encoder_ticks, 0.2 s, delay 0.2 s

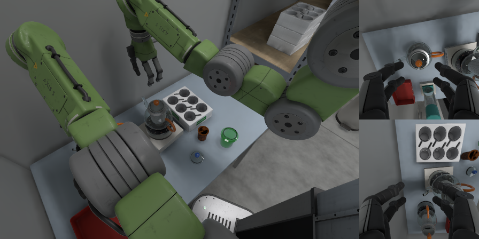R joints 15 1 84 27 119 148 -48, 538 -317 235, 0 0 -100, -89 46 0, 59, tips 19 -38 146, 18 37 146, -18 37 146, -18 -38 146. L joints -26 43 41 19 46 -128 124, 615 -68 221, 1 0 -100, -62 -79 0, 64, tips 19 40 147, 18 -40 146, -18 -39 146, -18 40 146. Torso joints 782. Base. Camera 234 121 675, 21 -54 -81, -93 -38 1
2213,2063,3008,2357,3406,3737,1505,59,19,-38,146,18,37,146,-18,37,146,-18,-38,146,1747,2536,2513,2265,2568,591,3459,64,19,40,147,18,-40,146,-18,-39,146,-18,40,146,782,0,0,2048

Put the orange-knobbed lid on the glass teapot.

2213,2059,2992,2378,3407,3736,1506,59,19,-38,146,18,38,146,-18,38,146,-18,-38,146,1761,2233,2872,2312,2711,391,3588,64,19,39,147,18,-40,146,-18,-40,147,-18,39,147,788,0,0,2048
